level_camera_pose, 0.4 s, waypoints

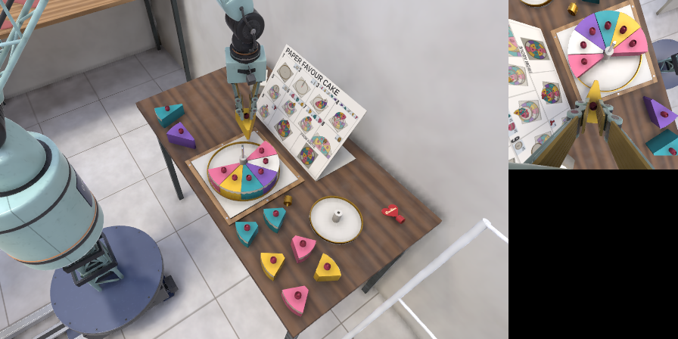R -27 819 858, 0 100 1, -100 0 -10, 18. Base. Camera 971, 0 80 60, 100 0 0
R493705464500600501400500490018 B500500500

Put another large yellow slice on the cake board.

R498703449500600500406500535012
